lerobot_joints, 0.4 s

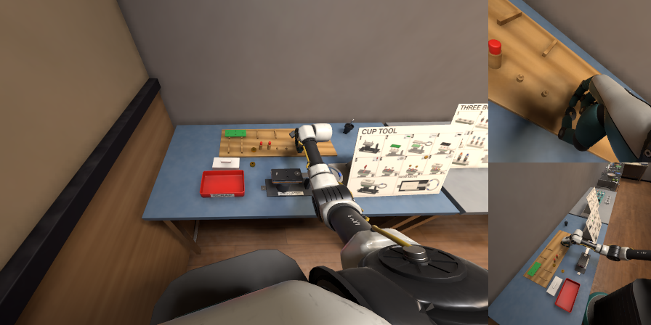R joints 35 24 58 20 -58 2, 599 -457 27, 1 4 -100, 97 -24 0, 9, tips 18 29 107, 18 62 108, 6 45 63, -10 42 56, -22 41 51. Torso joints 444. Base. Head -15 50. Camera 67 -26 663, 62 -16 -77, -26 -97 0
{"j1.pos": 35.1, "j2.pos": 23.8, "j3.pos": 57.9, "j4.pos": 20.3, "j5.pos": -57.9, "j6.pos": 2.2, "grip.pos": 9, "thumb_x.pos": 18.1, "thumb_y.pos": 29.4, "thumb_z.pos": 107.0, "index_x.pos": 18.1, "index_y.pos": 62.5, "index_z.pos": 108.0, "middle_x.pos": 6.4, "middle_y.pos": 44.6, "middle_z.pos": 63.4, "ring_x.pos": -10.2, "ring_y.pos": 42.5, "ring_z.pos": 56.5, "little_x.pos": -21.7, "little_y.pos": 41.4, "little_z.pos": 51.3, "t1.pos": 444.4, "forward.pos": 0.0, "left.pos": 0.0, "turn_left.pos": 0.0, "pan.pos": -15.1, "tilt.pos": 50.0}

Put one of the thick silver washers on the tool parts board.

{"j1.pos": 35.4, "j2.pos": 22.6, "j3.pos": 55.2, "j4.pos": 19.0, "j5.pos": -55.5, "j6.pos": 1.7, "grip.pos": 0, "thumb_x.pos": 17.8, "thumb_y.pos": 31.6, "thumb_z.pos": 105.4, "index_x.pos": 19.1, "index_y.pos": 56.8, "index_z.pos": 105.3, "middle_x.pos": 6.4, "middle_y.pos": 44.6, "middle_z.pos": 63.4, "ring_x.pos": -10.3, "ring_y.pos": 42.7, "ring_z.pos": 56.1, "little_x.pos": -21.0, "little_y.pos": 40.5, "little_z.pos": 52.0, "t1.pos": 444.4, "forward.pos": 0.0, "left.pos": 0.0, "turn_left.pos": 0.0, "pan.pos": -15.1, "tilt.pos": 50.0}
